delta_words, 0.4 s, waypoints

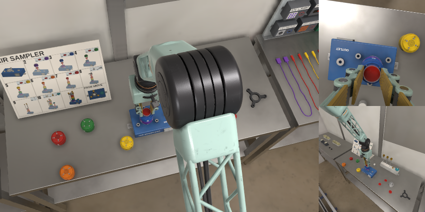R 9 1153 512, 0 100 0, -97 0 -25, 36. Base. Camera 2151, 5 91 42, 100 -5 0

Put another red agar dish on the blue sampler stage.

R open 11 B500500500
